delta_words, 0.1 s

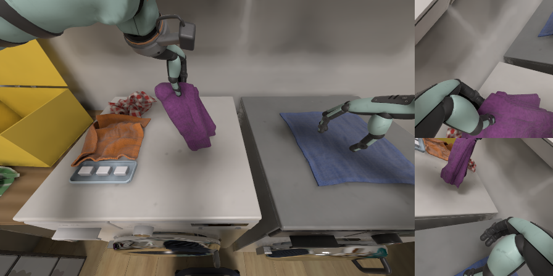R 285 220 205, 0 100 0, -50 0 87, 51, tips 12 8 104, 18 71 105, 3 71 105. L -65 163 301, 0 100 -1, -20 -1 -98, 3, tips 13 -33 103, 17 -49 105, 3 -48 104. Base. Head 0 30. Camera 461, 0 74 68, 100 0 0

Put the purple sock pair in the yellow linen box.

R open 1t500500500i500500500m500500500 L left 17 up 23 near 3 tipaway 0 close 3t505471484i500522489m501509496
